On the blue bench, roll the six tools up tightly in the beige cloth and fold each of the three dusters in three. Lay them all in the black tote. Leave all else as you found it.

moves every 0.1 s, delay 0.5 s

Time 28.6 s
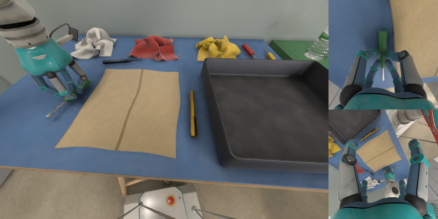C552 R494486285499600500401499483126t500427623i572500623m500572623r428500623e559451311 L438556309500600500588500548015t500513622i516500622m500484622r486500622e381485267 E491552

hold
hold
R504502500500502500500t500508500i492500500m500492500r508500500 L504497500500503500500
R508506500500505500500t500512500i488500500m500488500r512500500e512498501 L509496501500507500500
R513511501500508500500t500511500i489500500m500489500r511500500e517493500 L516493503500512500500
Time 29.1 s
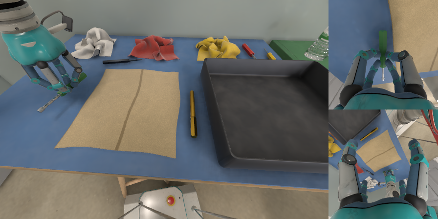C552 R494487285499600500401499483126t500427623i572500623m500572623r428500623e559451311 L437552309500600500588500548015t500513622i516500622m500484622r486500622e381483267 E491552

R517513502500511500500t500509499i490500499m500490499r510500499 L520491504501515500500
R518514502500512500500t500506500i490500500m500490500r510500500 L523492505501516500500
R518515503500511500500t500505500i489500500m500489500r511500500 L523495504500516500500
R518515503500511500500t500505500i488500500m500488500r512500500 L518496503500516500500
R517514502500512500500t500506500i489500500m500489500r511500500 L511498502500516500500
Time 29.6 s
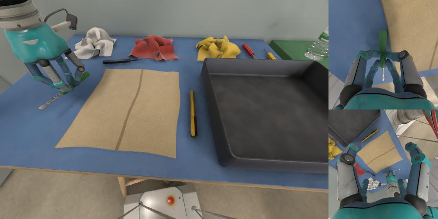C552 R498490285499600500400499490110t500438624i562500624m500562624r438500624e564450311 L441551310500600500592500538015t500513622i516500622m500484622r486500622e383483269 E491552

R517514502501511500500t500508500i489500500m500489500r511500500 L510499501500516500500
R517515502501511499500t500508500i488500500m500488500r512500500 L511499501500516500500
R518515502500512500500t500509500i488500500m500488500r512500500 L514499502501516500500
R517514503500512500500t500508500i488500500m500488500r512500500 L515499503501515500500
R517514503500511500500t500512500i494500500m500494500r506500500 L515499503500515500500i479500487m501520488
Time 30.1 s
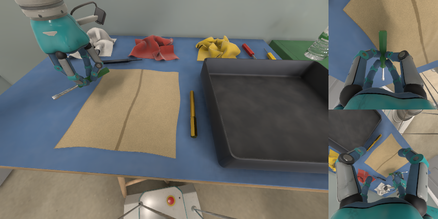C552 R508499287499600500401499515083t500448623i545500623m500545623r455500623e575454312 L452549312500600500600500505015t500513622i516500622m500484622r486500622e391482275 E491552

R517514502500511500500t500512500i495500500m500495500r505500500 L515500502500516500500m501520488
R518514502500511500500i498500500m500498500r502500500 L515500502500516500500m501520488
R518514502500511500500t500509498i484500495m500484495r516500495 L515499502500516500500t500487493m501520488
R517515502500511500500t500503500i499500500m500499500r501500500 L515499502500516500500m501520488
R517515502500511500500t500509497i489500496m500489496r511500496 L515500502500516500500m501520488
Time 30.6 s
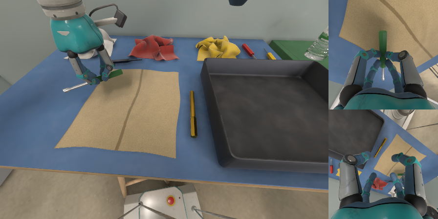C552 R517507289500600500406499534057t500461623i531500624m500531624r469500624e585459311 L459549314500600500598500478015t500513622i516500622m500484622r486500622e397482279 E491552

R517514503500512500500t500500501i506500502m500506502r494500502 L515500502500516500500m501520488
R518514503500512500500 L515499502501516500500m501520488
R518515502500511499500i507500502m500507502r493500502 L513499502501516500500m502520488
R517514502500511499500e518512491 L512500502500515500500m502520488
R515513502500510500500e518514490 L511503502500512500500m502520488
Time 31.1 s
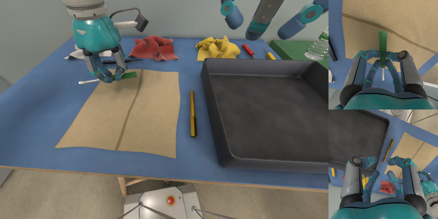C552 R528517291499600500417500555033t500475622i521500621m500521621r479500621e597464308 L468550316500600500584500446015t500513622i516500622m500484622r486500622e405482282 E491552

R514512502500509500500e516508491 L510507502500509500500m502520488
R511508501500507500500e511503493 L507511500m502520488
R508505501501505500500e510504494 L502513499m502520488
R504502500e504501497 L500508499m502520488
R501500499500501500500e501501499 L500502499m502520488
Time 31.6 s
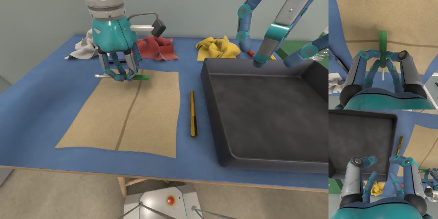C552 R537525296500600500432500573042t500472623i527500623m500527623r473500623e607470305 L475552323500600500565500424015t500513622i516500622m500484622r486500622e412482291 E491552

Lm502520488
Lm502520488
Lm502520488
Lm502520488
R500498499 Lm502520488
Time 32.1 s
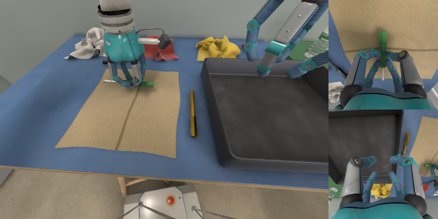C552 R540528294500600500435500576042t500472623i528500623m500528623r472500623e611471300 L476556318500600500566500424015t500513622i516500622m500484622r486500622e415485285 E491552

R500497499 Lm502520488
Lm502520488r519501489
Lm502520488r519501489
Lm502520488r519501489
Li478501486m502520488r519501489
L500500499m502520488r519501489
L500502499m502520488r519501489
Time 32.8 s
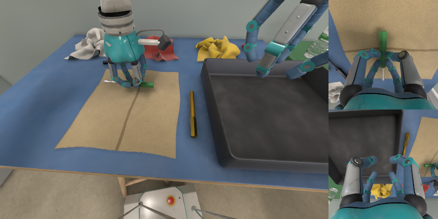C552 R540528294500600500435500576042t500472623i528500623m500528623r472500623e611471300 L476556318500600500566500424015t500513622i516500622m500484622r486500622e415485284 E491552

L500505499i478501486m502520488r519501489
L500507499i478501486m502520488r519501489
L500507499i478501486m502520488r519501489
L500505499i478501486m502520488r519501489
L501502499i478501486m502520488r519501489
L501500499i478501486m502520488r519501489
Li478501486m502520488r519501489
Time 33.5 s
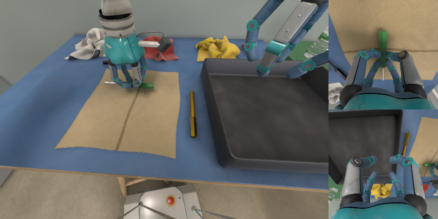C552 R540528294500600500435500576042t500472623i528500623m500528623r472500623e611471300 L476558318500600500566500425015t500513622i516500622m500484622r486500622e415486284 E491552

Li478501486m502520488r519501489
Li478501486m502520488r519501489
Lt500493497i488500494m501511495r510500495
Lt500499500i499500500m500501500r501500500
Lt500501500i502500500m500498500r499500500
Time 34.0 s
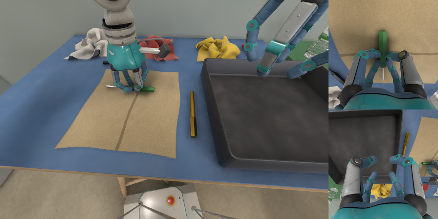C552 R540528294500600500435500576042t500472623i528500623m500528623r472500623e611471300 L476561318500600500566500425015t500513622i516500622m500484622r486500622e415487284 E491552

Lt500503500i503500500m500497500r497500500
R500499499 Lt500504500i503500500m500496500r496500500
Lt500509500i507500500m500492500r491500500
Lt500510501i509500501m500491501r490500501
Li507500501m500494501
Lt500503501i503500501m500498501r496500501
hold
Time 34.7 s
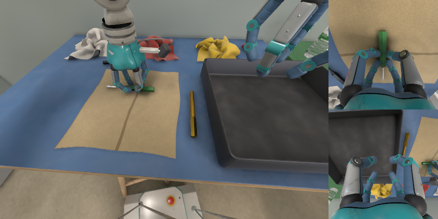C552 R540528297500600500436500577042t500472623i528500623m500528623r472500623e611472302 L476561323500600500564500423023t500518622i519500622m500481622r483500622e415488290 E491552

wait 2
L500489500t500501500i501500500m500499500r499500500
L499479501
L495472508
L490471516500498500500
L483481527500495500500
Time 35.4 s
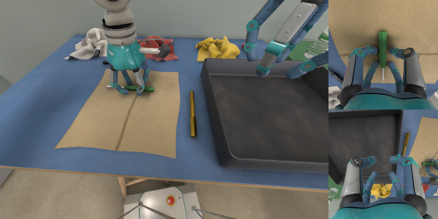C552 R540528293500600500435500576042t500472623i528500623m500528623r472500623e611471300 L476561318500600500566500425038t500526624i526500623m500474623r474500623e415487284 E491552

L479493534500493500500
L477498537500493501500
L478498538501493500500
L478499538501493500500
L478499537500494500500
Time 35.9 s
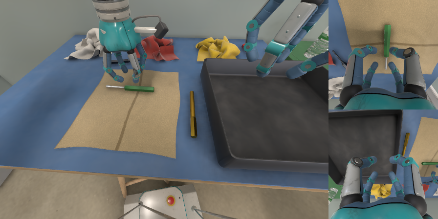C552 R540528297500600500436500577042t500472623i528500623m500528623r472500623e611472302 L473550328500600500565500424040t500527624i527500623m500473623r473500623e413481292 E491552

L481502532500495501500
L484506526501495501500
L491510515
L496513504
L499509499
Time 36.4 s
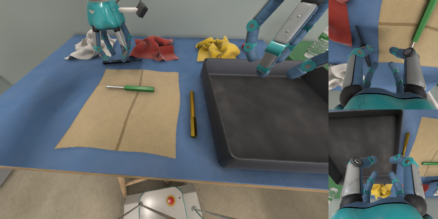C552 R540528293500600500435500576042t500472623i528500623m500528623r472500623e611471300 L460549344500600500577499436040t500527624i527500623m500473623r473500623e420480287 E491552

hold
L500498500
hold
hold
L500501499
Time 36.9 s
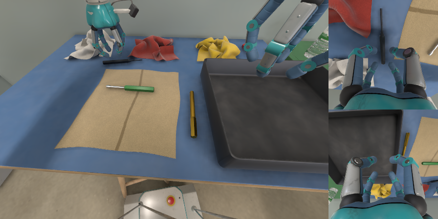C552 R540528293500600500435500576042t500472623i528500623m500528623r472500623e611471300 L454554353500600500580500440040t500527624i527500623m500473623r473500623e429483287 E491552

L500504499500499500500
L500507499500498500500
L500509500500498500500
L501510499
L501509499500498500500
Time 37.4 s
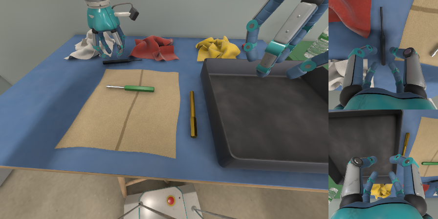C552 R540528293500600500435500576042t500472623i528500623m500528623r472500623e611471300 L454555353500600500580500440040t500527624i527500623m500473623r473500623e429484287 E491552

L500506500
L500503500
L501501499
hold
hold
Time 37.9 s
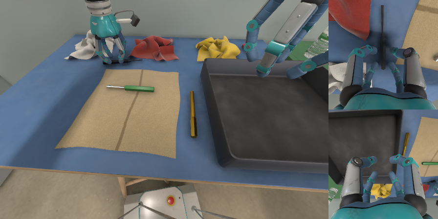C552 R540528293500600500435500576042t500472623i528500623m500528623r472500623e611471300 L454560353500600500582500443040t500527624i527500623m500473623r473500623e434487286 E491552

Lt500494500i495500500m500505500r505500500
hold
Lt500494500i495500500m500505500r505500500
Lt500494500i494500500m500506500r505500500
Lt500494500i495500500m500506500r505500500
Lt500494500i494500500m500506500r505500500
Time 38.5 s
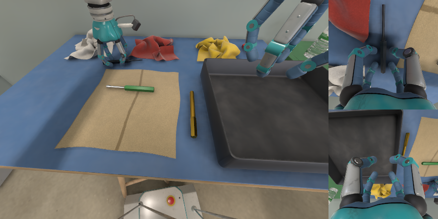C552 R540528297500600500436500577042t500472623i528500623m500528623r472500623e611472302 L455562358500600500581500441039t500527623i527500623m500473623r473500623e436488292 E491552

Lt500494500i494500500m500506500r506500500
Lt500499499i499500499m500501499r506500499
Lt500494497i493500497m500507497r506500497
Lt500487493i482500490m500518490r516500491
Lt500480488i473500483m500527483r525500484
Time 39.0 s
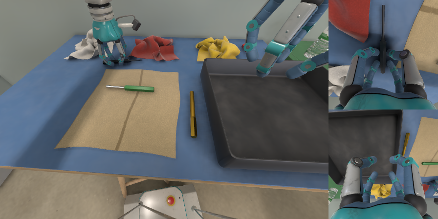C552 R540528297500600500436500577042t500472623i528500623m500528623r472500623e611472302 L455562358500600500581500441023t500518624i519500624m500481624r481500623e436488292 E491552

Lt500480488i473500483m500527483r525500484
Lt500484490i478500486m500522486r522500486
Lt500484491i477500485m500524485r523500485
Lt500484490i476500484m500525484r524500484
hold
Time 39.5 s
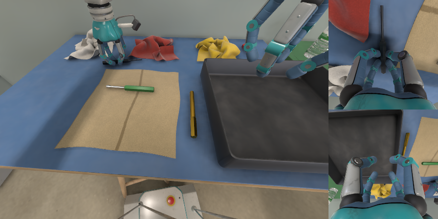C552 R540528293500600500435500576042t500472623i528500623m500528623r472500623e611471300 L454561353500600500582500443013t500513622i514500622m500487622r486500622e436487286 E491552

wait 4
L499498499
L499495499
L500491499
L501487499
L500487499
L500489500
L500491500
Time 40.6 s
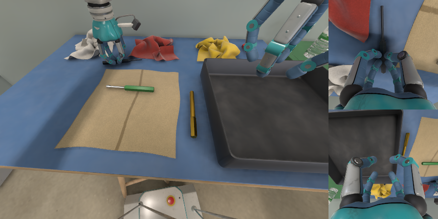C552 R540528297500600500436500577042t500472623i528500623m500528623r472500623e611472302 L455562358500600500581500441011t500512621i514500622m500487622r486500622e434487292 E491552

L500493499
Lt500485492m500525483
hold
L501498499
hold
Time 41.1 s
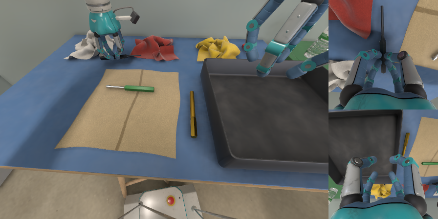C552 R540528294500600500435500576042t500472623i528500623m500528623r472500623e611471300 L454556353500600500582500443011t500511621i514500622m500487622r487500622e431484287 E491552

L501497498
L503494493
L507491487
L510492478500502500500i475500483
L514493471500504499500
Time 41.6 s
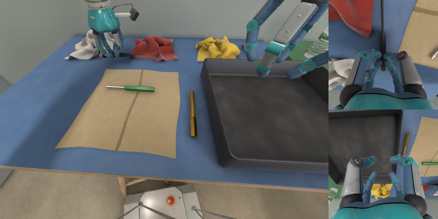C552 R540528293500600500435500576042t500472623i528500623m500528623r472500623e611471300 L454555353500600500582500443011t500511621i514500622m500487622r487500622e431484287 E491552

L515495466500505499500
L515497465500506500500
L516498466500506500500
L516498466499506500500
L516498466499506500500
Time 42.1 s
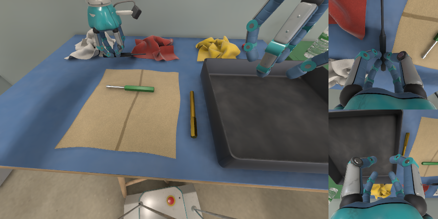C552 R540528293500600500435500576042t500472623i528500623m500528623r472500623e611471300 L458552346500600500581500441011t500511621i514500622m500487622r487500622e419482286 E491552

L516497466500506500500
L516497466500506499500
L515498467500506499500
L512505474499505500500t500486492i474499482m501525482r524499483e502509499
L509512482499503500500
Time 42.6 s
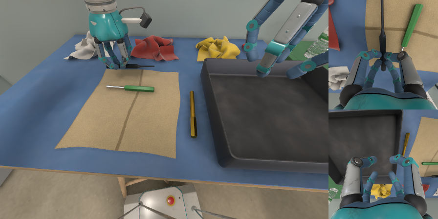C552 R540528293500600500435500576042t500472623i528500623m500528623r472500623e611471300 L467552328500600500574500433011t500511622i514500622m500487622r487500622e411481285 E491552

L505514490
L501512496500501500500
L500507499
hold
hold
